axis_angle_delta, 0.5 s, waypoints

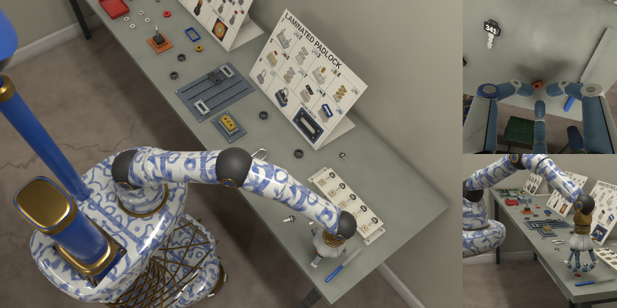R 275 -541 26, -1 2 -100, -47 -88 -1, 24, tips 0 -20 133, 17 10 133, -17 10 133. Base. Camera -172 -545 1285, 38 31 -87, 62 -78 0

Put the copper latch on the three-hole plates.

position: 0.2 0.4 -2.4; rotation: -0.99 -0.12 0.11 0.4; gripper: 2.3; thumb: 0.0 0.1 -0.1; index: 0.0 0.0 0.0; middle: 0.0 0.0 0.0
base: 0.0 0.0 0.0
